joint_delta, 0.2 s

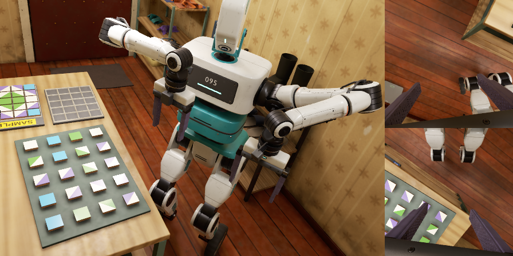R joints 117 17 -89 97 -63 95 -93, 382 -22 283, 0 0 -100, 10 99 0, 94. L joints -23 127 29 118 -60 76 -139, 374 303 216, 0 0 -100, 0 -100 0, 128. Torso joints 324. Base. Camera 1168 379 971, -74 -30 -60, -49 86 17

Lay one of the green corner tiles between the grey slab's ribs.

R489507478493485485556468 B500500500
